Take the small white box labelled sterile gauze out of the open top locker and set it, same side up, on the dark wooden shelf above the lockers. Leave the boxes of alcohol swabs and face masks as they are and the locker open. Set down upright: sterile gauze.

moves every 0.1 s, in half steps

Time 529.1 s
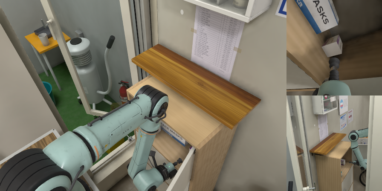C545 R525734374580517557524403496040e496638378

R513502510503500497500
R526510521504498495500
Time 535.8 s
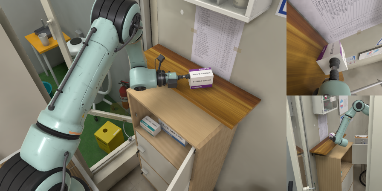C545 R535646417600503503504402483000e479561377

R499502497500500500530
hold
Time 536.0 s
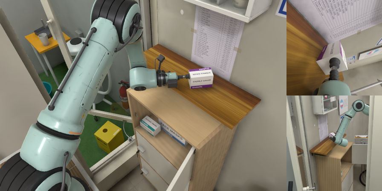C545 R535646417600503503503402483000e479561378

hold
hold
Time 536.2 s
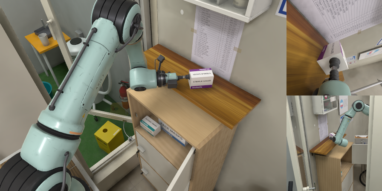C545 R535647417600503503504402483040e479561378

hold
hold
R490496498
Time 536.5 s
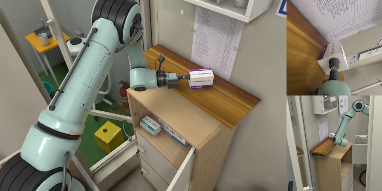C545 R535647417600503503504402483040e479561378

R473494498
R451488498
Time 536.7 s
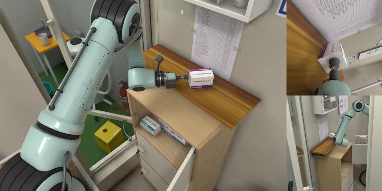C545 R533646417600503503504402483040e478560378

R431480496
R421476494
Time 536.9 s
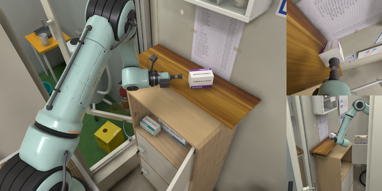C545 R525644417600503504504402483040e475558378

R422472494
R435472495
